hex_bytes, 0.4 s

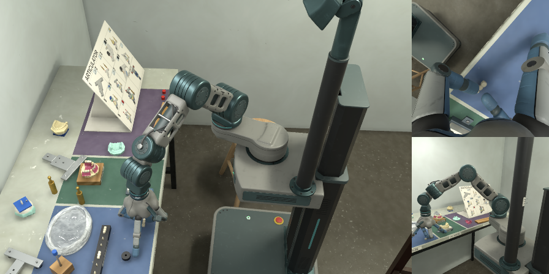R -186 1219 821, 0 100 0, -99 0 10, 13, tips 0 -16 128, 124 0 138, 0 16 128, -124 0 138. Base. Camera 1221, 1 70 71, 100 -2 0

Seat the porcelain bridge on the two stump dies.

7FF7FD890800800800EAB80080080080D8007F48008008007E88007E8800800800
